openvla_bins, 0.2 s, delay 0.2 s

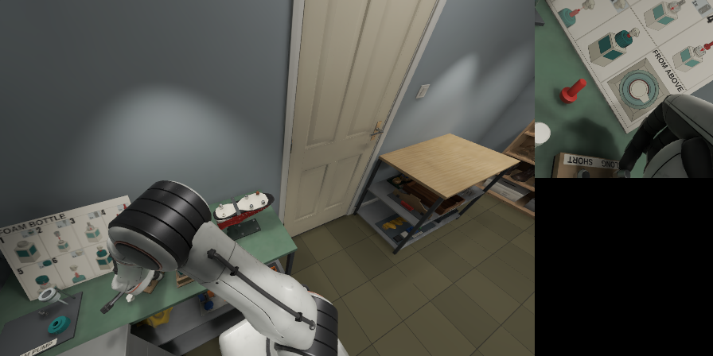R -459 384 790, 11 62 77, -72 -49 49, 2, tips 24 48 155, 26 78 157, 10 64 89, -15 60 79, -31 60 72. Base. Camera 834, 0 -76 -65

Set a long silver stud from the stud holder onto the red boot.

141 102 116 128 145 143 0 128 128 128 128 128 128 128 128 128 128 128 128 128 128 128 128 128 128
